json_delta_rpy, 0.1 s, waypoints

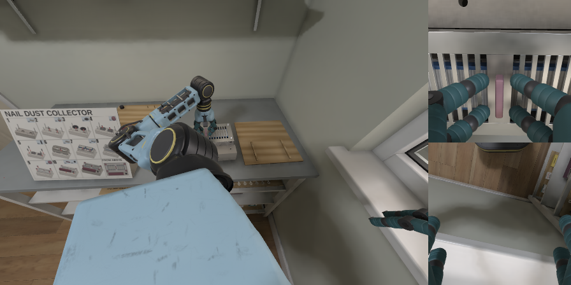R 411 -22 274, 0 0 -100, 0 100 0, 112, tips 19 -66 131, 19 66 131, -19 66 131, -19 -66 131. L 187 557 97, 1 0 -100, -98 21 -1, 19, tips 19 18 130, 19 -18 130, -19 -18 131, -19 18 130. Base. Head 72 49. Camera 76 76 577, 20 63 -75, 95 -30 0

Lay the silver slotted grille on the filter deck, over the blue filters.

{"right": {"position": {"x": 0.2, "y": 0.1, "z": 0.3}, "rotation": {"roll": 0.1, "pitch": -0.1, "yaw": 0.0}}, "left": {"position": {"x": 0.6, "y": 0.0, "z": 6.9}, "rotation": {"roll": -0.1, "pitch": 0.6, "yaw": -0.7}, "grip": 0.19, "thumb": {"thumb_x": 0.0, "thumb_y": 1.1, "thumb_z": 0.2}, "index": {"index_x": 0.0, "index_y": -0.7, "index_z": 0.4}, "middle": {"middle_x": 0.0, "middle_y": -1.0, "middle_z": 0.1}, "ring": {"ring_x": 0.0, "ring_y": 2.3, "ring_z": 0.5}}, "base": {"forward": 0.7, "left": -0.6, "turn_left": 0.0}}
